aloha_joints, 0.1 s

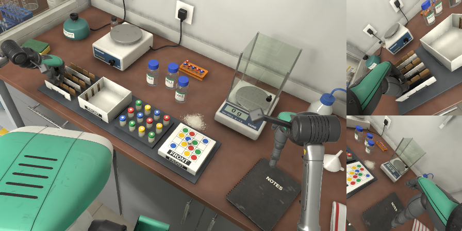R joints 152 82 -81 98 -87 107 -164, 434 -433 1138, 0 -1 -100, 100 0 0, 96, tips 15 -12 123, 21 106 124, 4 106 125, -13 107 122, -28 104 102. L joints 127 73 -95 100 90 -65 13, 599 323 942, 3 -1 -100, -96 27 -3, 0, tips 15 -39 125, 17 -53 126, 6 -44 74, -10 -40 66, -21 -39 60. Torso joints 120. Base. Camera -67 -270 1724, 64 14 -76, 30 -95 8
[2.220, 1.278, -1.652, 1.752, 1.575, -1.136, 0.230, 0.00, 0.015, -0.039, 0.125, 0.017, -0.053, 0.126, 0.006, -0.044, 0.074, -0.010, -0.040, 0.066, -0.021, -0.039, 0.060, 2.652, 1.439, -1.405, 1.717, -1.516, 1.860, -2.860, 1.00, 0.015, -0.012, 0.123, 0.021, 0.106, 0.124, 0.004, 0.106, 0.125, -0.013, 0.107, 0.122, -0.028, 0.104, 0.102, 0.120, 0.000, 0.000, 0.000]

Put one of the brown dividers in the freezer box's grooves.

[2.221, 1.279, -1.652, 1.757, 1.564, -1.139, 0.250, 0.00, 0.016, -0.045, 0.122, 0.018, -0.044, 0.123, 0.006, -0.044, 0.072, -0.010, -0.040, 0.064, -0.021, -0.039, 0.058, 2.652, 1.439, -1.405, 1.717, -1.516, 1.860, -2.860, 1.00, 0.015, -0.012, 0.123, 0.021, 0.106, 0.124, 0.004, 0.106, 0.125, -0.013, 0.107, 0.122, -0.028, 0.104, 0.102, 0.120, 0.000, 0.000, 0.000]
